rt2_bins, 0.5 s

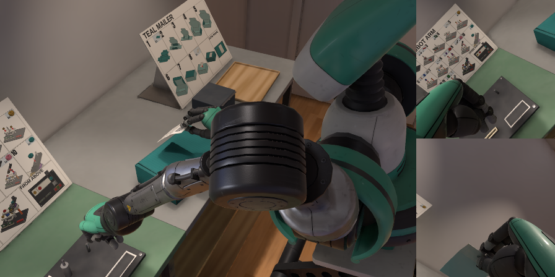R 495 -81 924, 90 -5 -43, 43 -1 90, 0, tips 15 40 125, 21 52 126, 4 52 126, -12 48 121, -27 49 109. L 442 309 916, -1 -1 -100, -97 25 0, 0, tips 15 -67 113, 23 -43 122, 5 -37 118, -10 -44 56, -22 -42 51. Base. Camera 19 688 1635, 36 -68 -64, -89 -46 -1

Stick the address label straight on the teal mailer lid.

0 128 128 128 128 128 128 255 128 128 128 128 128 128 128 128 128 128 128 128 128 128 128 128 128 128 128 128 128 255 128 128 128 128 128 128 128 128 128 128 128 128 128 128 128 128 133 128
